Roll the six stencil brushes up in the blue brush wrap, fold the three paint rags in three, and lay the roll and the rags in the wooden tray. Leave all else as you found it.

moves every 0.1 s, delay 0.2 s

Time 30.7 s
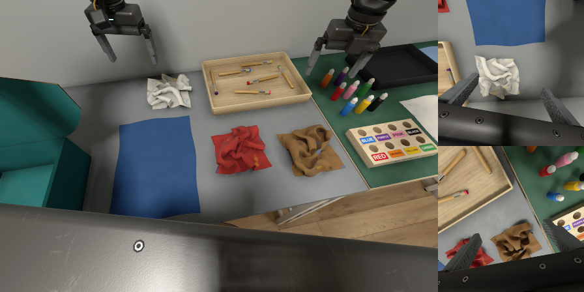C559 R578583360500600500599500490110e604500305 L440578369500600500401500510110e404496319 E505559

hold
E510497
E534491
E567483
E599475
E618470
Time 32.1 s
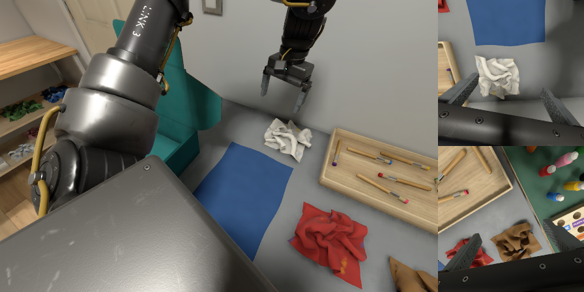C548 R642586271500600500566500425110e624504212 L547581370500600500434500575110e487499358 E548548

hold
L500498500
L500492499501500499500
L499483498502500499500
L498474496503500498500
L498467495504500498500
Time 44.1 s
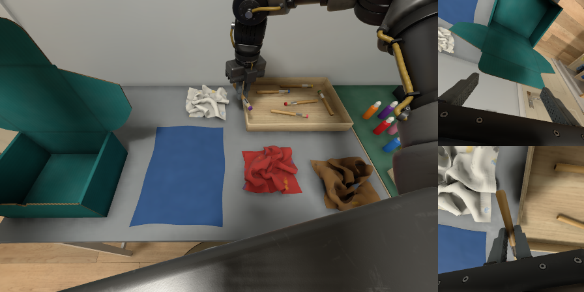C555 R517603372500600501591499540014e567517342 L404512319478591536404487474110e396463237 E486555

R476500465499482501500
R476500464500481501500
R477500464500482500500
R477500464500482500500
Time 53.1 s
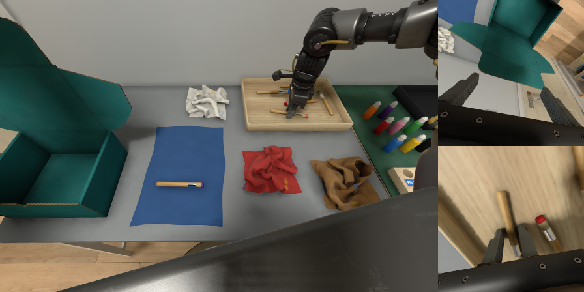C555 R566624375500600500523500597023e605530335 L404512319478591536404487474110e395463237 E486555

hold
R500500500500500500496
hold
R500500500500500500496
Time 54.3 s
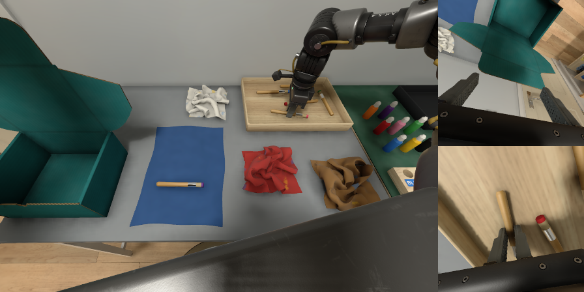C555 R566622375500600500523500597014e606528334 L404512319478591536404487474110e395463237 E486555

R495462494
R490461490
R478472483499499500500e493480497
R466487477499497500500e484480501
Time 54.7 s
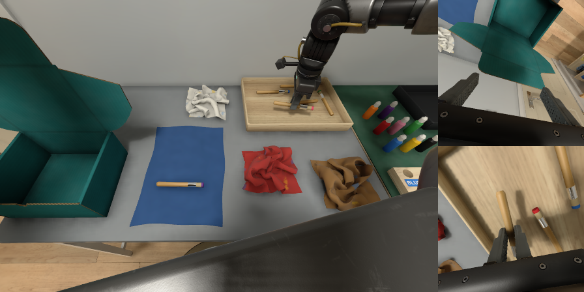C555 R565609373500600501523499597014e607521331 L404512319478591536404487474110e395463237 E486555

R459498474499497500500e478484505
R458500474500497500500e478490507
R458501473500497500500e477495509
R458500473500497501500e474496509
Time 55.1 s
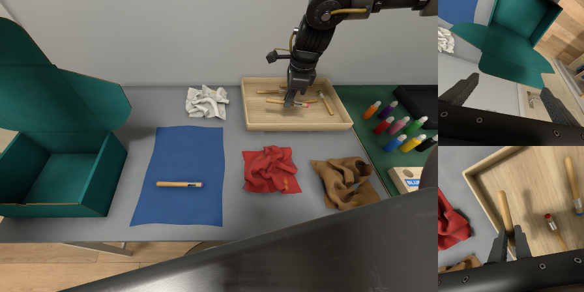C555 R552603364501600500520500598014e599514333 L404512319478591536404487474110e396462237 E486555

R458500473499497501500
R458500473499497500500
R457500473500497500500
R457500473500497500500
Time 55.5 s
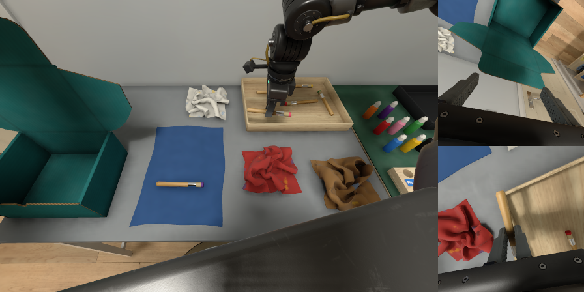C555 R535603353500600500516500599014e588513336 L404512319478591536404487474110e395463237 E486555

R458500473500497501500e462495506
R459500474e461494504
R459499474500497500500
R458500473499497500500
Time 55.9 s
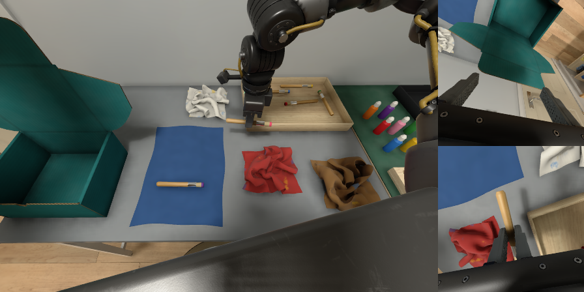C555 R518604343500600500512500599014e573511339 L404512319478591536404487474110e395463237 E486555

R458500473500497500500
R457500473500497501500
R458500473500497501500
R459500474500497500500e456498493
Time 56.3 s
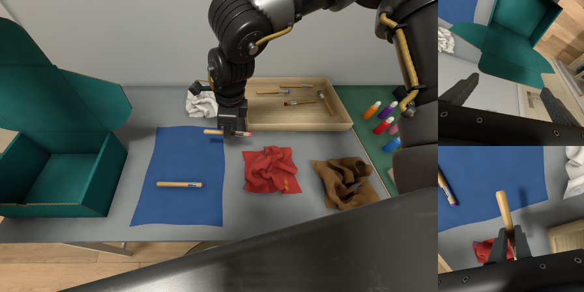C555 R501604332501600500509500600014e555510340 L404512319478591536404487474110e396463237 E486555

R460500475500497500500e456497490
R461500475e458499489
R465504476500498501500e462503490
R470509478
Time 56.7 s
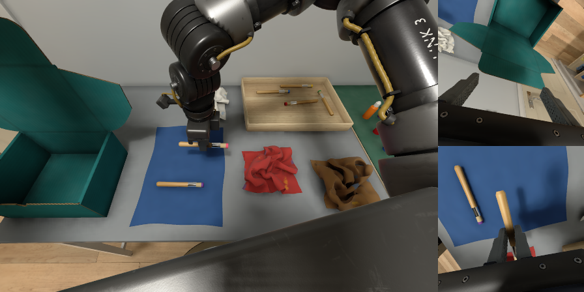C555 R485603322501600500504500600014e537510336 L404512319478591536404487474110e396462237 E486555

R477516481
R483522484
R491526491
R496526495
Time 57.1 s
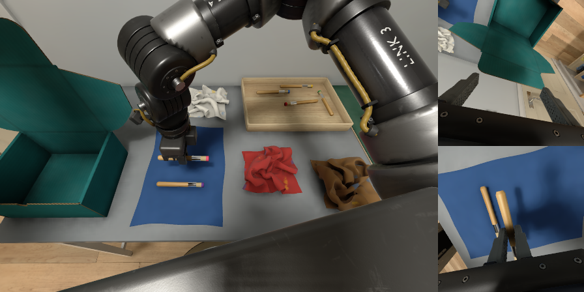C555 R473608313500600500503500600014e524515334 L404512319478591536404487474110e396463237 E486555

R499524499
R500521500
R500517500
R500515500
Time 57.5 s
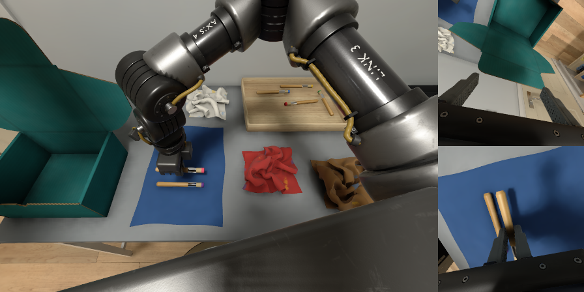C555 R471618312500600500503500600014e521522335 L404512319478591536404487474110e395463237 E486555

R500512500
R500509500
hold
hold
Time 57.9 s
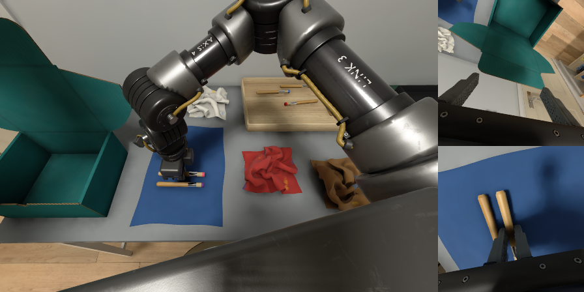C555 R471624312500600500503500600014e520526335 L404512319478591536404487474110e396463237 E486555

hold
R501500500500500500510
R501500500500500500506
hold
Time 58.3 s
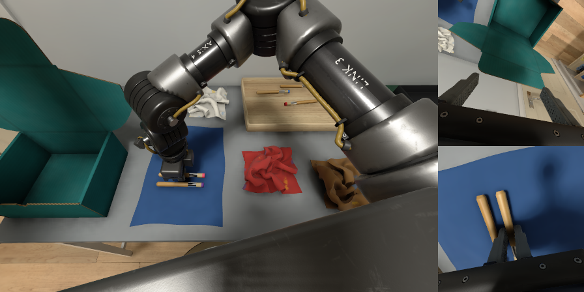C555 R471625312500600500503500600016e520527336 L404512319478591536404487474110e395463237 E486555

hold
hold
hold
R500491500
R500482500
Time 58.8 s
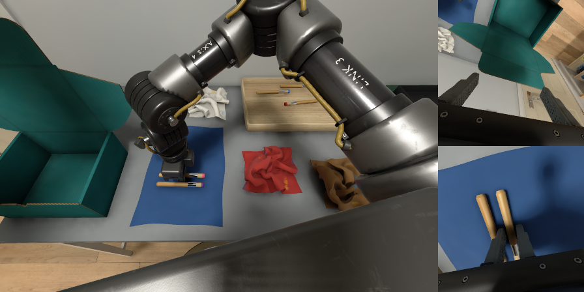C555 R472625312500600500503500600020e520527336 L404512319478591536404487474110e395463237 E486555

R500471500
R502465501
R509463508
R517469514
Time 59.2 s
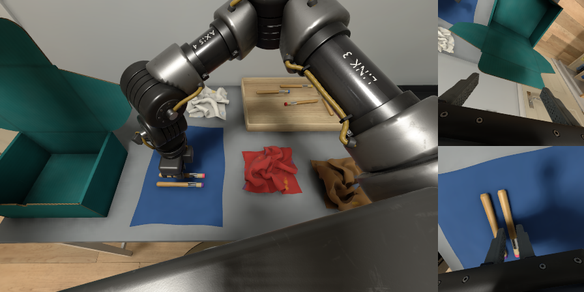C555 R472617312500600500503500600020e523519335 L404512319478591536404487474110e395463237 E486555

R515481512
R507492506
hold
hold
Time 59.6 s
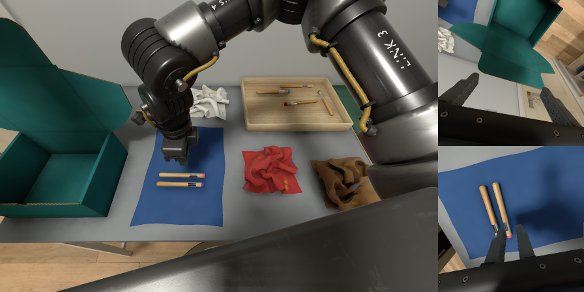C555 R476606316499600500503500600020e530513335 L404512319478591536404487474110e395463237 E486555

hold
hold
R515497513500500500506
R530493526
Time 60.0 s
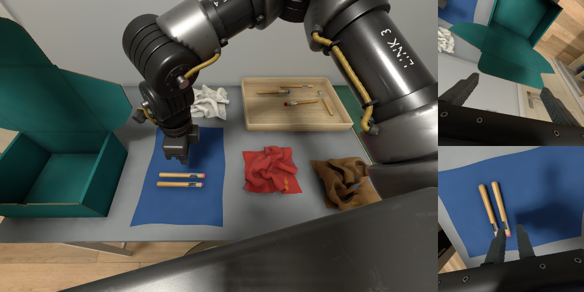C555 R477606316500600500503500600020e530513335 L404512319478591536404487474110e396463237 E486555

R540493533499499500500
R542496532
R543499530500498500500
R542499529e544499504
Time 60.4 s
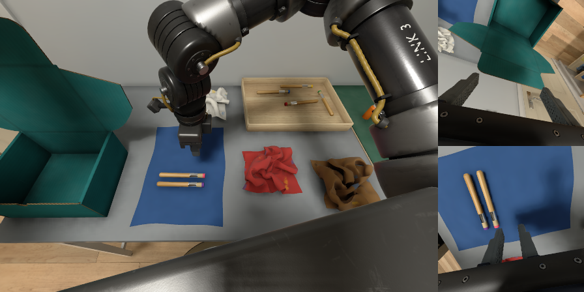C555 R488604326500600500502500600026e546512339 L404512319478591536404487474110e395463237 E486555

R542500529500498499500e544498502
R543500530500498499500e543500500
R543501530500498500500e543503499
R543500530500498500500e541502497
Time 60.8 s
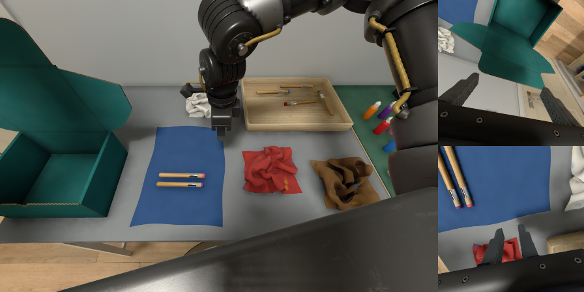C555 R505604337500600500500500600026e565512341 L404512319478591536404487474110e396463237 E486555

R542500529501498500500
R542500529501498499500
R542501529500498499500
R543500530500498500500
